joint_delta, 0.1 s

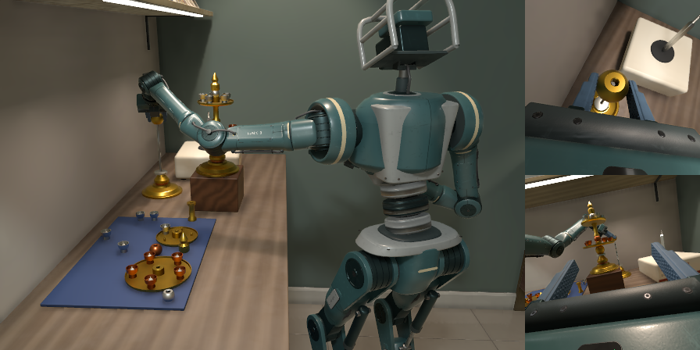R joints 2 24 -53 133 -16 -3 -148, 305 74 212, 46 80 38, 87 -50 1, 110. L joints 71 61 -19 50 -108 81 -34, 580 616 284, 73 -13 -67, -17 -99 0, 42. Torso joints 402. Base. Camera -1004 775 577, 90 -32 -31, -33 -94 0

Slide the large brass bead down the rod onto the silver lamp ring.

R500500500500500500500500 L436510516522525468499491 B500500500
